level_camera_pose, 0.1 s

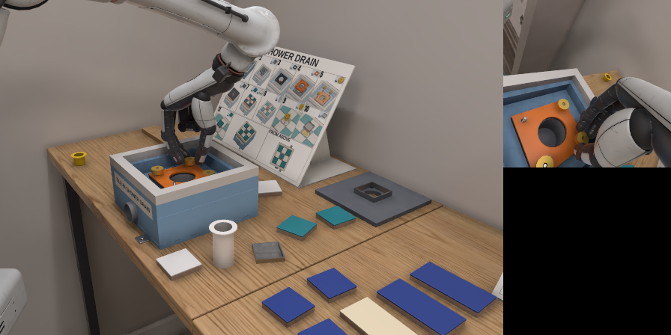R -126 391 933, 0 100 0, -93 0 37, 17, tips 21 46 177, 34 84 178, 9 84 178, -14 57 94, -31 56 85. Base. Camera 492, 0 41 91, 100 -1 0
R468598483500600500407500537017t500500500i500500500m500500500r500500500l500500500 B500500500

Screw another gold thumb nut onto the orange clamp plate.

R468598483500600499407500538001t501509498i499496499m500497499r500500497l501500497
